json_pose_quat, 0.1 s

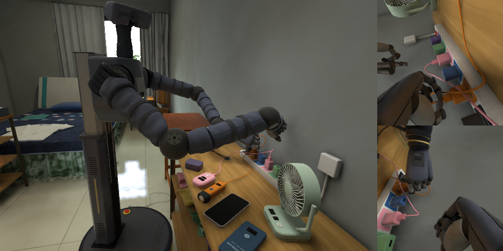R 725 -138 185, 64 21 -73, 2 96 29, 0, tips 21 44 80, 17 47 124, 6 43 75, -10 40 66, -21 34 61. L 691 8 96, 82 37 -43, -43 90 -4, 0, tips 16 -38 106, 21 -52 109, 7 -44 63, -10 -43 56, -22 -42 51. Base. Camera 377 -883 442, -4 96 -28, 100 5 3
{"right": {"position": [0.725, -0.138, 0.185], "rotation": [0.338, 0.060, 0.929, 0.136], "gripper": 0.000, "thumb": [0.021, 0.044, 0.080], "index": [0.017, 0.047, 0.124], "middle": [0.006, 0.043, 0.075], "ring": [-0.010, 0.040, 0.066], "little": [-0.021, 0.034, 0.061]}, "left": {"position": [0.691, 0.008, 0.096], "rotation": [0.524, -0.198, 0.822, 0.101], "gripper": 0.000, "thumb": [0.016, -0.038, 0.106], "index": [0.021, -0.052, 0.109], "middle": [0.007, -0.044, 0.063], "ring": [-0.010, -0.043, 0.056], "little": [-0.022, -0.042, 0.051]}, "base": [0.000, 0.000, 0.000]}

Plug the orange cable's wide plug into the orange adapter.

{"right": {"position": [0.726, -0.138, 0.184], "index": [0.018, 0.048, 0.125], "little": [-0.020, 0.034, 0.061]}, "left": {"position": [0.691, 0.008, 0.095], "rotation": [0.525, -0.199, 0.821, 0.100], "gripper": 0.023, "thumb": [0.014, -0.017, 0.111], "index": [0.015, -0.078, 0.112], "middle": [0.007, -0.044, 0.072], "ring": [-0.010, -0.042, 0.061], "little": [-0.021, -0.040, 0.056]}}
